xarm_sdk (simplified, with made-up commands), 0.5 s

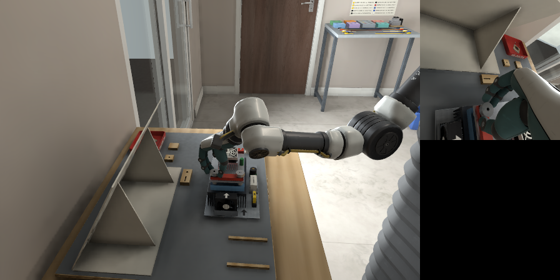R 584 -288 953, -1 0 -100, 60 -80 -1, 22, tips 14 28 124, 24 65 125, 6 64 125, -10 41 56, -22 42 51. Base. Camera 728 378 1466, -17 -84 -52, -98 21 -2
arm.set_servo_cartesian([584.2, -287.6, 952.6, -179.6, 0.4, 36.8])
arm.set_gripper_position(193)
arm.move_thumb(13.6, 27.8, 124.2)
arm.move_index(23.9, 65.1, 125.1)
arm.move_middle(6.1, 64.3, 125.2)
arm.move_ring(-10.0, 41.2, 56.3)
arm.move_little(-21.8, 41.5, 51.0)
base.move(0.0, 0.0, 0.0)

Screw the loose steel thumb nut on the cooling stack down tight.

arm.set_servo_cartesian([584.8, -287.9, 952.7, -179.6, -0.3, 97.6])
arm.set_gripper_position(204)
arm.move_thumb(14.6, 27.8, 124.3)
arm.move_index(23.8, 65.8, 125.1)
arm.move_middle(6.1, 66.3, 125.2)
arm.move_ring(-10.0, 40.1, 63.8)
arm.move_little(-22.0, 40.2, 56.2)
base.move(-0.1, -0.2, 0.0)
